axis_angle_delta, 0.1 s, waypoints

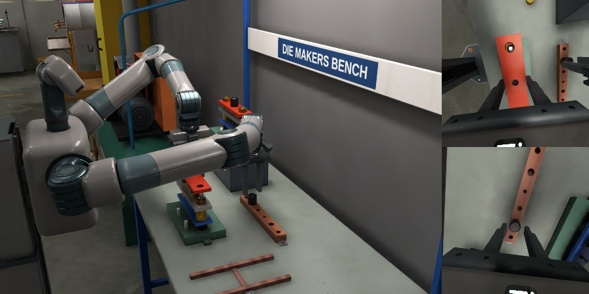R 690 16 85, 0 0 -100, -99 -14 0, 49. L 460 7 193, 0 0 -100, 100 0 0, 60. Base. Camera 90 -1334 832, 31 88 -36, 94 -34 -2

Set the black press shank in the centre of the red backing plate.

right position: 0.0 0.0 -2.4
left position: 0.0 -0.1 -2.7; rotation: 0.30 0.31 0.90 0.1; gripper: 4.9
base: 0.0 0.1 0.0
